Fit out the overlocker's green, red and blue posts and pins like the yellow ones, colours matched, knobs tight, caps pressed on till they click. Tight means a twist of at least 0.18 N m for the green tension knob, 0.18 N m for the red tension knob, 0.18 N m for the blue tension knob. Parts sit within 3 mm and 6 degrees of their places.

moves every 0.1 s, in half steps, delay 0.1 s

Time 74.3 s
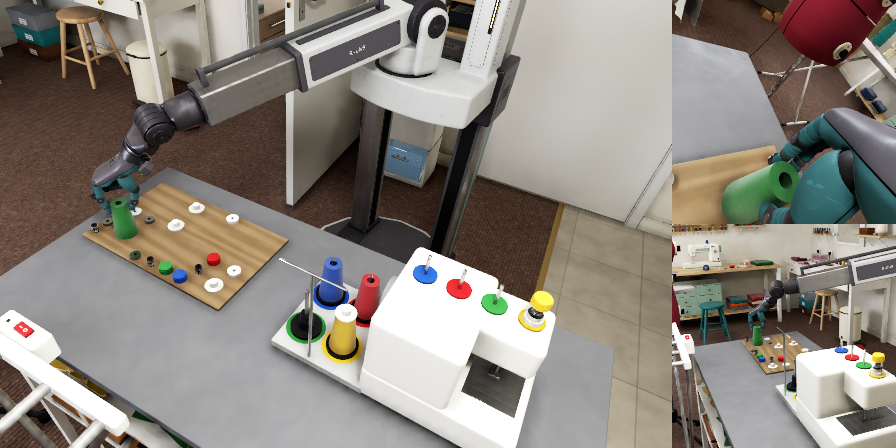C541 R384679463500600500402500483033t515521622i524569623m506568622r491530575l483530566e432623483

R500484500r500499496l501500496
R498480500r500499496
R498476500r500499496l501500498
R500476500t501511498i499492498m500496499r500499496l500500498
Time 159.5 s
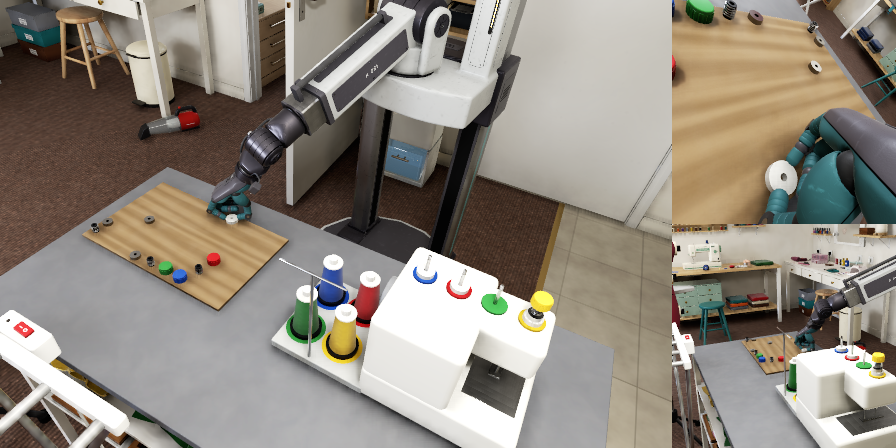C541 R446699479513599499401513505010t517527604i517568605m507536586r491531578l482532570e483635496

Rt500502498i500498499m500498496r500499496l501500497
Rl501499496
R500500498t500504499i500497500m500498496r500499496
R498494498m500498496r500499496l501499496
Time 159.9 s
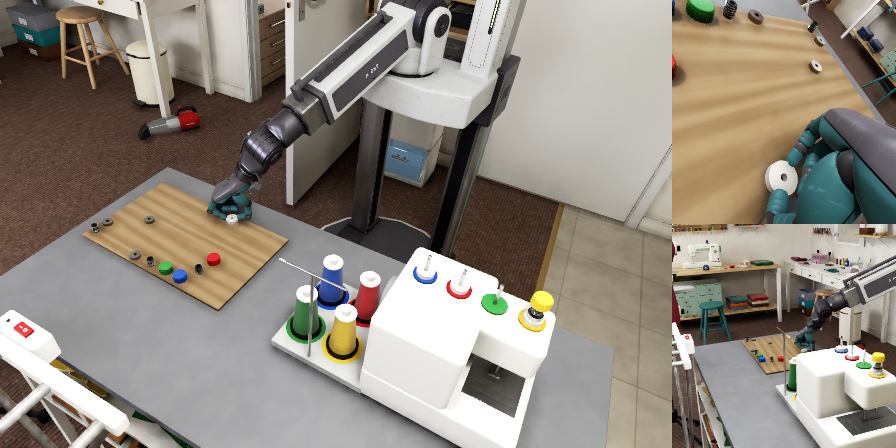C541 R446699479513599499401514505009t517527604i518568604m507535583r491530575l483531566e483635496

R498486498m500498496r500499496
R498480500t501504499i501496499m500499496r500499496l501500497
R500478500m500499496r500499496l501500498
R500478500
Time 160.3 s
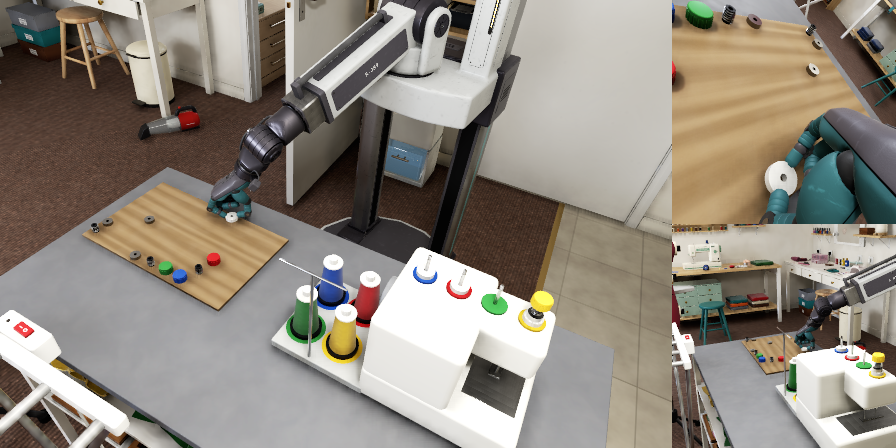C541 R446696479514599499401514505008t517527604i518567605m507533578r492529571l483531562e483632496

R500482498m500500497r500500496l500500498
R498490498
hold
Rm500500499r500500497
